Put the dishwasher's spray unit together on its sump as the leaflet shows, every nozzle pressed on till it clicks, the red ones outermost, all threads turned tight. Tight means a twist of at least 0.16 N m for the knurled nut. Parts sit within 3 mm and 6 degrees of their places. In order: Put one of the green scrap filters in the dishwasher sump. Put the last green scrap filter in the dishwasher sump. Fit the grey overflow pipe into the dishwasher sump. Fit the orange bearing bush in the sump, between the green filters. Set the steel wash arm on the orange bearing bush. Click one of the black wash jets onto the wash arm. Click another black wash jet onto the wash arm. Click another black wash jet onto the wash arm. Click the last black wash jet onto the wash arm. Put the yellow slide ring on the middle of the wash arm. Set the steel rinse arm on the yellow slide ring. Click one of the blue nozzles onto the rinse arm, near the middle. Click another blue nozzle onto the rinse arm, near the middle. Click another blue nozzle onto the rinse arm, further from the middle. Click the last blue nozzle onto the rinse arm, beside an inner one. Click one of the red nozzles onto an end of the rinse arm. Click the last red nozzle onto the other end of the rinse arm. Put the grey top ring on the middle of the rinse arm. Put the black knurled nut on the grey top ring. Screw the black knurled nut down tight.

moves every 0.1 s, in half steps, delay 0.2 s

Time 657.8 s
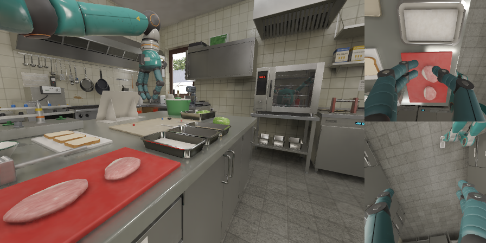C509 R629447193499600499430500571126t500425646i512574647m488574647e569414150 L472502385497600500579502439027t500522645i512478647m488478647e421460331

B566490522
B568490522
B570490523
B571490523
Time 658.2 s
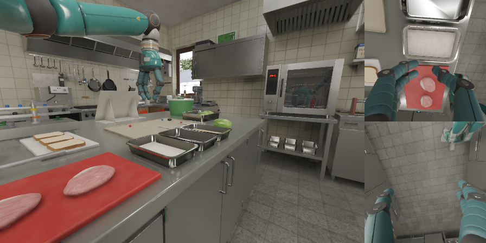C511 R631448198499600499429500570126t500425646i512574647m488574647e572415154 L471503387497600500580502440027t500522645i512478647m488478647e421461333

L500502502 B572490524
B573490524
B574490524
B575490524
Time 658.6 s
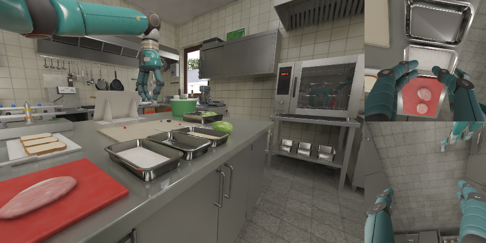C510 R633448200499600499428500570126t500425646i512574647m488574647e573415155 L471503388497600500581502441027t500522645i512478647m488478647e421461333

B576490525
B576490525
B576489525
B576489525
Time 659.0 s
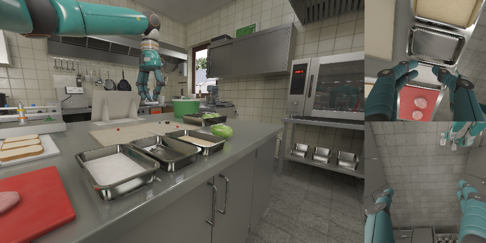C511 R628449191499600499430500572126t500425646i512574647m488574647e571416151 L471504384497600500579502439027t500522645i512478647m488478647e422461332

B576489525
B576490525
B576490525
B575490524
